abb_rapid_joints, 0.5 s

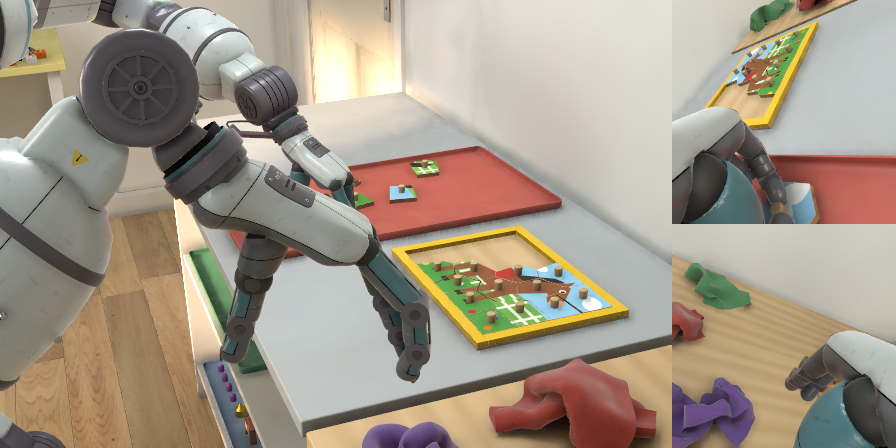R joints 63 54 -7 118 53 -98 27, 681 -398 263, 0 0 -100, 100 0 0, 119, tips 21 -14 152, 30 130 154, 6 130 155. L joints 45 84 -41 123 58 -35 21, 574 379 11, 3 -1 -100, -90 44 -4, 0, tips 24 -42 133, 27 -71 135, 9 -54 93. Torso joints 410. Base. Camera 787 -1025 654, -13 90 -41, 99 12 -4
T_ROB_R: MoveAbsJ [62.8,53.7,-7.5,118.5,52.8,-97.8,27.2], vmax, fine, tool0;
T_ROB_R: g_MoveTo 119.0;
T_ROB_R: Set_thumb [21.3,-13.5,151.9];
T_ROB_R: Set_index [30.0,129.6,153.6];
T_ROB_R: Set_middle [5.7,130.2,154.5];
T_ROB_L: MoveAbsJ [45.2,84.3,-40.6,122.8,57.6,-35.1,20.8], vmax, fine, tool0;
T_ROB_L: g_MoveTo 0.5;
T_ROB_L: Set_thumb [24.2,-41.9,133.2];
T_ROB_L: Set_index [27.1,-71.4,135.1];
T_ROB_L: Set_middle [8.7,-54.3,92.8];
Set_torso [410.3];
Set_base [0.0,0.0,0.0];

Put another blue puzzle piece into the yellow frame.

T_ROB_L: MoveAbsJ [45.6,85.0,-40.2,123.5,58.6,-35.5,20.7], vmax, fine, tool0;
T_ROB_L: g_MoveTo 0.0;
T_ROB_L: Set_thumb [25.3,-51.7,128.9];
T_ROB_L: Set_index [28.6,-62.5,130.7];
T_ROB_L: Set_middle [8.8,-53.6,85.0];
